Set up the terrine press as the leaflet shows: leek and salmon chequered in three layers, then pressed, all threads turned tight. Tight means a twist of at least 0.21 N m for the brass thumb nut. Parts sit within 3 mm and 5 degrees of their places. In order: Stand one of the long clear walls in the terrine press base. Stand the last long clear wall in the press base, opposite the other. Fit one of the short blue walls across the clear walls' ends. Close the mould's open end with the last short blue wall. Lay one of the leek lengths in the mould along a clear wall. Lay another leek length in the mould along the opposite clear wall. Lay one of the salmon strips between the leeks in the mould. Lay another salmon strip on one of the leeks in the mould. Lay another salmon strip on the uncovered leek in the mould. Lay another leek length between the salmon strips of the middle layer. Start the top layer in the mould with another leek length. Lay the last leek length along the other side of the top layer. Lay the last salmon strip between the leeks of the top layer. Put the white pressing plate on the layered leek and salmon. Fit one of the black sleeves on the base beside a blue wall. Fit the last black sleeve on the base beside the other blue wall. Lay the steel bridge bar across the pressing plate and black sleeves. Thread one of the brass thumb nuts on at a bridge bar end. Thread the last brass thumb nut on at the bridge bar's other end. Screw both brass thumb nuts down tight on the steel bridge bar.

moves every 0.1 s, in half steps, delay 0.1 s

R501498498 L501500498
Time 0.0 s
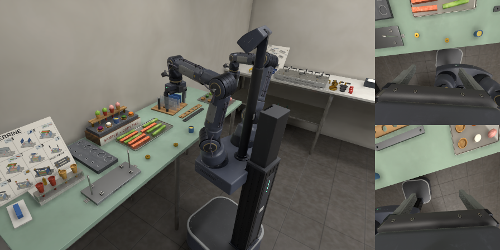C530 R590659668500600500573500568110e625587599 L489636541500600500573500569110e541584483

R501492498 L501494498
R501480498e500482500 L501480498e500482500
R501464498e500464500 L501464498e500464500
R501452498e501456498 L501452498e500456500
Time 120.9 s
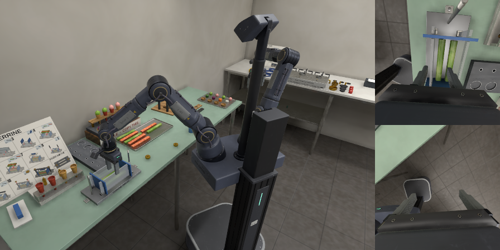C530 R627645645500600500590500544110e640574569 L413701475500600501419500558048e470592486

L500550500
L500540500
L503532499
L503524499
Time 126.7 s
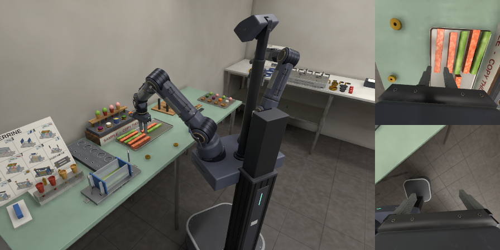C530 R627645645500600500590500544110e640574569 L436698572500600500421500561030e468593518

L493546489499500502500
L490560486
L493556489
L496542492
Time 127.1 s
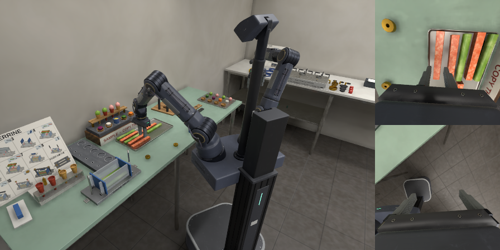C530 R627645645500600500590500544110e640574569 L434709569500600500421500561030e464598521

L499526496
L501516498e490512499
hold
L501502498
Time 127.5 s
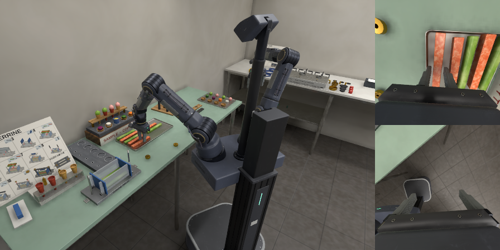C530 R627645645500600500590500544110e640574569 L433715569500600500421500561030e462601522

hold
L503498499500500500470
hold
hold
hold
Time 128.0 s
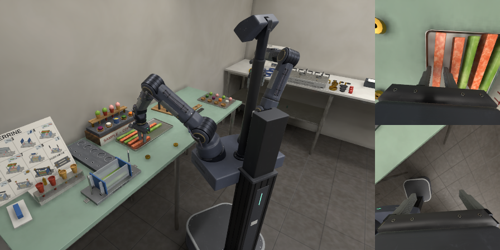C530 R627645645500600500590500544110e640574569 L433715569500600500421500561022e462601522

hold
hold
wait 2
L501484498
L501466496
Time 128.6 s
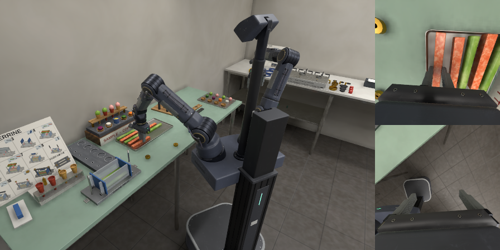C530 R627645645500600500590500544110e640574569 L433714569500600500421500561020e462600521

L499440489
L495422477
L486424447
L481442418
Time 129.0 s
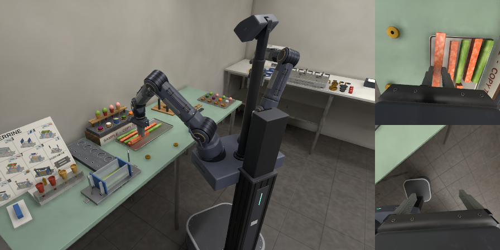C530 R627645645500600500590500544110e640574569 L432700563499600500421500561020e468592514

L477456404500498500500
L477458399
L478460400
L477460399
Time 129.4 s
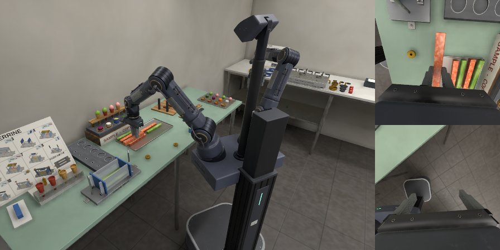C530 R627645645500600500590500544110e640574569 L427691542500600500420500560020e476585502

L477462399500498500500
L477462399
L477460399
L477462399
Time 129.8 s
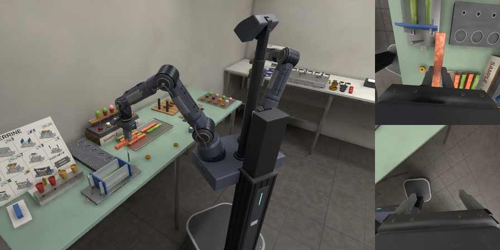C530 R627645645500600500590500544110e640574569 L421682520500600501420499559020e482581495

L477466398
L476474395500498500500
L476488395
L477506398e484512478
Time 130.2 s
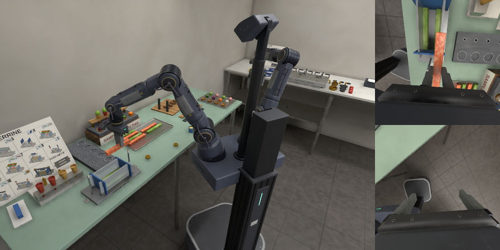C530 R627645645500600500590500544110e640574569 L415677497500600501419499559020e484581492

L483536418
L487558437497498501500
L492556466
L498536487
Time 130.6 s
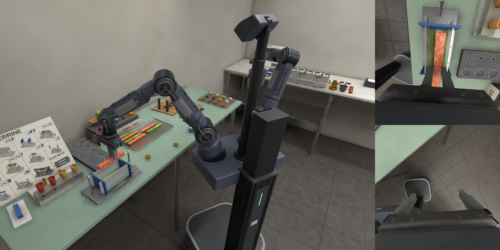C530 R627645645500600500590500544110e640574569 L412687484500600500419500558020e477586488

L502516494
hold
hold
hold
hold
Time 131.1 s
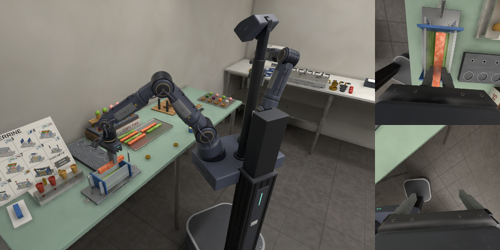C530 R627645645500600500590500544110e640574569 L412689483500600500419500558020e476586488

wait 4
L498502493506500496500
L495506490511498493500
L495510490
L498510493503500499500
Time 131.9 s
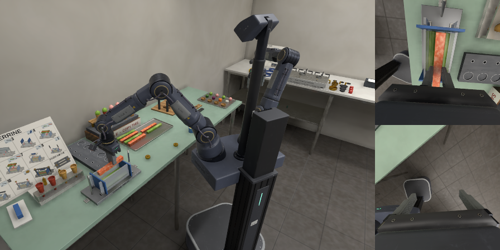C530 R627645645500600500590500544110e640574569 L411691482503600504418500557020e474589487

L499508496
L499508497
L501512498497500503500
L502520501494500506500
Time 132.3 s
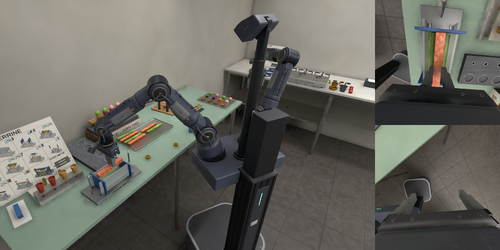C530 R627645645500600500590500544110e640574569 L410694481502600504418500558020e473590486

L504536501494500504500
L504550499495500503500
L503558499
L500554500
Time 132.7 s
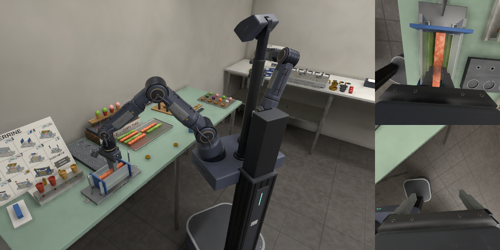C530 R627645645500600500590500544110e640574569 L411704481500600500418500558020e469593487

L503540499
L503522499
hold
L503500499
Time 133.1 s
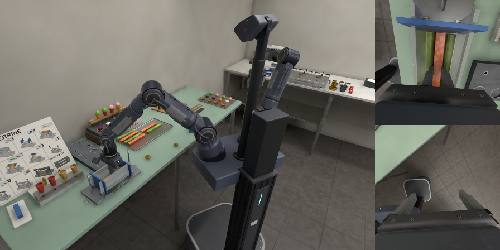C530 R627645645500600500590500544110e640574569 L411711481500600500418500558020e466597487

hold
hold
L503498499500500500513
hold
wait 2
